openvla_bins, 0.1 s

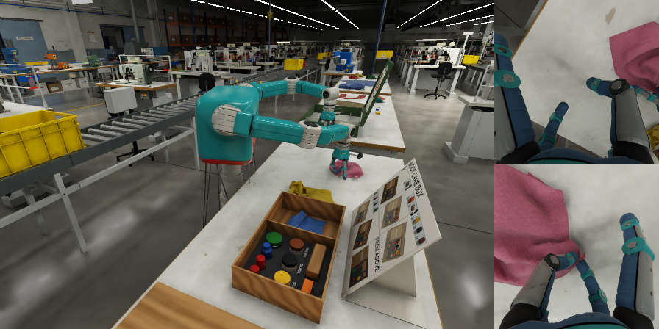R 459 32 1282, 0 90 44, -99 5 -10, 0, tips 0 -6 124, 75 0 122, 0 7 124, -76 0 122. L 450 -186 1457, 1 90 43, 90 18 -40, 40, tips 0 27 124, 96 0 109, 0 -27 123, -96 0 109. Base. Camera 616, -1 -90 -43

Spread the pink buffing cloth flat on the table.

123 127 125 128 128 128 0 128 128 128 128 128 128 128 128 128 128 128 128 128 128 128 128 128 128 82 128 128 128 128 128 128 128 128 128 128 128 128 128 128 128
